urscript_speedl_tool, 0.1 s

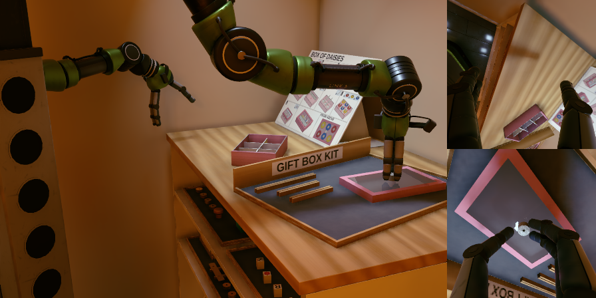R 381 370 1041, 0 100 0, -31 0 -95, 24, tips 0 -21 145, 12 20 147, -12 20 147. L -171 304 1514, 33 93 17, 74 -37 56, 126, tips 0 75 146, 12 -74 147, -12 -74 147. Base. Camera 413, -1 28 96, 100 3 0

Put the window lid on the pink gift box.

speedl(in_tool([0.000, 0.000, 0.000, 0.00, 0.00, 0.00]), a=5) # right
rq_move(223) # right
set_thumb([0.000, 0.026, 0.000]) # right
set_index([0.000, -0.026, 0.000]) # right
set_middle([0.000, -0.026, 0.000]) # right
speedl(in_tool([0.000, 0.000, 0.000, 0.00, 0.00, 0.00]), a=5) # left
rq_move(0) # left
set_thumb([0.000, 0.000, 0.000]) # left
set_index([0.000, 0.000, 0.000]) # left
set_middle([0.000, 0.000, 0.000]) # left
set_base([0.000, 0.000, 0.00])
